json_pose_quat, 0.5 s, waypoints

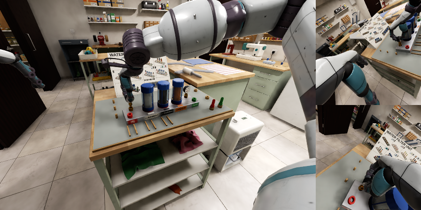R 719 -294 122, 1 0 -100, 96 -28 1, 14, tips 22 43 152, 33 77 154, 10 77 153. L 797 49 226, 0 -1 -100, -65 76 -1, 119, tips 21 14 152, 30 -130 154, 6 -130 154. Camera 246 -59 389, 64 -56 -52, -66 -75 0
{"right": {"position": [0.719, -0.294, 0.122], "rotation": [0.002, 0.801, 0.598, 0.002], "gripper": 0.014, "thumb": [0.022, 0.043, 0.152], "index": [0.033, 0.077, 0.154], "middle": [0.010, 0.077, 0.153]}, "left": {"position": [0.797, 0.049, 0.226], "rotation": [0.001, 0.349, -0.937, 0.005], "gripper": 0.119, "thumb": [0.021, 0.014, 0.152], "index": [0.030, -0.130, 0.154], "middle": [0.006, -0.130, 0.154]}}

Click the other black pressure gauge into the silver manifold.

{"right": {"position": [0.720, -0.294, 0.112], "rotation": [-0.001, 0.799, 0.601, 0.003], "gripper": 0.000, "thumb": [0.024, 0.062, 0.145], "index": [0.031, 0.066, 0.150], "middle": [0.009, 0.067, 0.149]}}
